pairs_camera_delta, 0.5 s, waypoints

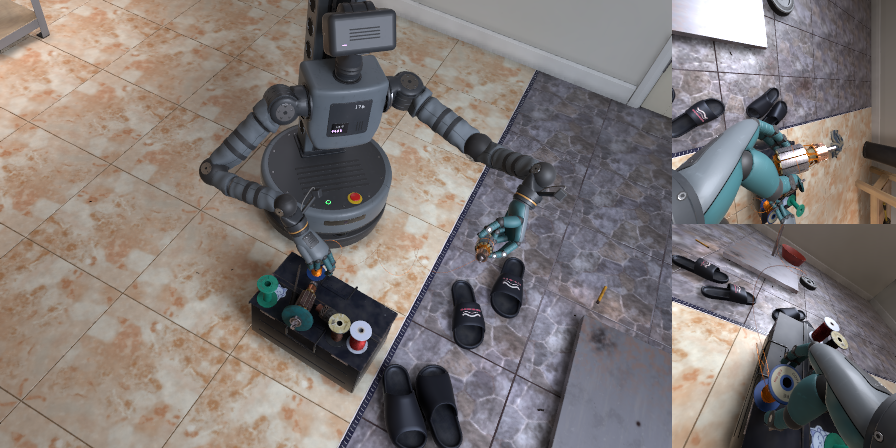R -52 107 1654, -2 54 84, 73 59 -36, 73, tips 15 3 125, 24 91 125, 6 90 125, -10 40 66, -22 39 60. L 366 48 1398, -92 37 -15, -31 -89 -35, 34, tips 14 -22 124, 23 -72 125, 5 -70 125, -10 -43 56, -22 -42 51. Camera 1595, 11 -62 -78

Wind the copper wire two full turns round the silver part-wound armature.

R: position x=+0 y=+0 z=+0 grip=-16 thumb thumb_x=+0 thumb_y=+6 thumb_z=+0 index index_x=+0 index_y=-10 index_z=+0 middle middle_x=+0 middle_y=-10 middle_z=+0 ring ring_x=+0 ring_y=+0 ring_z=+1 little little_x=+0 little_y=+0 little_z=+1 | L: position x=+0 y=-1 z=-1 rotation rx=-0.2 ry=-0.1 rz=+0.0 grip=-15 thumb thumb_x=+4 thumb_y=-35 thumb_z=-12 index index_x=-2 index_y=+18 index_z=-5 middle middle_x=+0 middle_y=+17 middle_z=-7 ring ring_x=+0 ring_y=+1 ring_z=+0 little little_x=+1 little_y=+1 little_z=+1
